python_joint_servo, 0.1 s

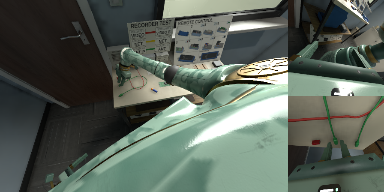R joints 47 18 -40 63 91 -98 -43, 540 -131 829, -2 44 -90, -100 -7 -1, 27. L joints -28 48 -14 96 143 -57 100, 216 235 772, 26 -88 -40, -81 -42 41, 110. Torso joints 369. Base. Camera 109 -37 1386, 39 -27 -88, -57 -82 0
right.servo_j([0.825, 0.316, -0.691, 1.101, 1.594, -1.702, -0.747])
right.gripper.move(0.027)
left.servo_j([-0.497, 0.832, -0.249, 1.680, 2.490, -0.995, 1.738])
left.gripper.move(0.110)
torso.move(0.369)
base.move(0.000, 0.000, 0.000)

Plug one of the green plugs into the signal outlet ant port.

right.servo_j([0.821, 0.310, -0.691, 1.091, 1.581, -1.686, -0.752])
